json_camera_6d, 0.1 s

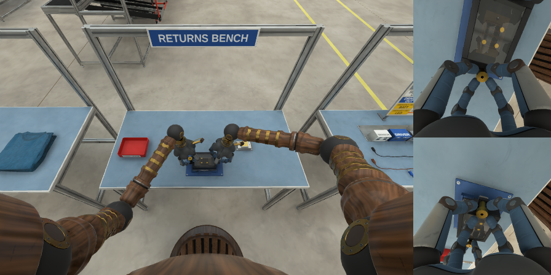R 76 129 1049, -17 55 81, -48 67 -56, 35, tips 0 -27 178, 27 0 178, -1 27 179, -28 0 179. L -103 131 1049, 17 55 82, 87 31 -39, 29, tips 0 26 178, 24 0 177, -1 -22 176, -24 1 177. Base. Camera 1025, 0 -56 -83
{"right": {"position": [0.076, 0.129, 1.049], "rotation": [0.860, 0.487, -0.149, -0.479, 0.675, -0.561], "gripper": 0.035, "thumb": [0.000, -0.027, 0.178], "index": [0.027, 0.000, 0.178], "middle": [-0.001, 0.027, 0.179], "ring": [-0.028, 0.000, 0.179]}, "left": {"position": [-0.103, 0.131, 1.049], "rotation": [0.466, -0.778, 0.422, 0.868, 0.309, -0.388], "gripper": 0.029, "thumb": [0.000, 0.026, 0.178], "index": [0.024, 0.000, 0.177], "middle": [-0.001, -0.022, 0.176], "ring": [-0.024, 0.001, 0.177]}, "base": [0.000, 0.000, 0.000]}

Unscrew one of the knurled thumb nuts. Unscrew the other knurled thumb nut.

{"right": {"position": [0.076, 0.130, 1.050], "rotation": [0.572, 0.729, -0.377, -0.802, 0.399, -0.445], "gripper": 0.036, "thumb": [0.000, -0.028, 0.179], "index": [0.028, 0.000, 0.179], "middle": [0.000, 0.028, 0.179], "ring": [-0.028, 0.000, 0.179]}, "left": {"position": [-0.104, 0.131, 1.049], "rotation": [0.792, -0.570, 0.218, 0.585, 0.608, -0.536], "gripper": 0.027, "thumb": [0.000, 0.026, 0.178], "index": [0.024, 0.000, 0.177], "middle": [0.001, -0.021, 0.175], "ring": [-0.024, 0.001, 0.177]}, "base": [0.000, 0.000, 0.000]}
